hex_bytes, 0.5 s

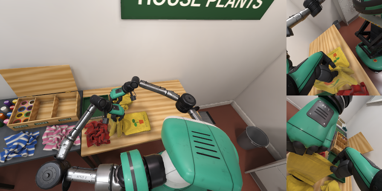R -117 728 520, -12 99 -2, -98 -12 -17, 0, tips 16 38 123, 16 55 124, 7 45 63, -10 43 56, -22 42 51. L -87 729 399, -11 99 -4, -93 -12 -35, 0, tips 14 -39 124, 16 -56 125, 7 -45 62, -10 -42 56, -22 -42 51. Base. Camera 971, 8 76 64, 99 -10 0

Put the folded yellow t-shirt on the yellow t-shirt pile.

8057E38CF7BC7FC801FFF8008008008008008008008008008008008008008008007FD7EA8CC7C68087EEFFF800800800800800800800800800800800800800800800800800800
